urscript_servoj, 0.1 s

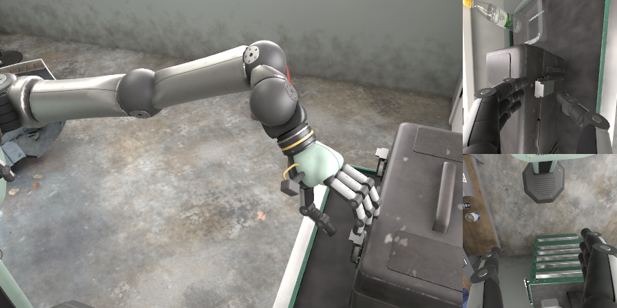R joints 165 21 -106 108 -84 70 80, 328 -77 291, 0 0 -100, 0 100 0, 126, tips 0 -75 145, 23 74 147, 0 74 147, -23 74 147. L joints 94 13 -33 29 -73 -39 76, 857 169 171, 63 -27 -73, -75 5 -66, 53, tips 0 37 145, 23 -27 145, 0 -33 146, -23 -39 146. Torso joints 656. Camera 886 -329 748, -31 68 -66, 93 37 -6
servoj([2.8837, 0.3675, -1.8581, 1.8909, -1.4626, 1.2161, 1.3987]) # right
rq_move(0) # right
set_thumb([0.000, -0.075, 0.145]) # right
set_index([0.023, 0.074, 0.147]) # right
set_middle([0.000, 0.074, 0.147]) # right
set_ring([-0.023, 0.074, 0.147]) # right
servoj([1.6428, 0.2229, -0.5771, 0.5105, -1.2746, -0.6758, 1.3344]) # left
rq_move(148) # left
set_thumb([0.000, 0.037, 0.145]) # left
set_index([0.023, -0.027, 0.145]) # left
set_middle([0.000, -0.033, 0.146]) # left
set_ring([-0.023, -0.039, 0.146]) # left
set_torso([0.656])

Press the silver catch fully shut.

servoj([2.8822, 0.3700, -1.8564, 1.8942, -1.4614, 1.2144, 1.4019]) # right
servoj([1.5833, 0.2837, -0.5493, 0.7327, -1.4255, -0.7062, 1.5237]) # left
rq_move(112) # left
set_thumb([0.000, 0.046, 0.145]) # left
set_index([0.023, -0.043, 0.146]) # left
set_middle([0.000, -0.044, 0.146]) # left
set_ring([-0.023, -0.048, 0.146]) # left
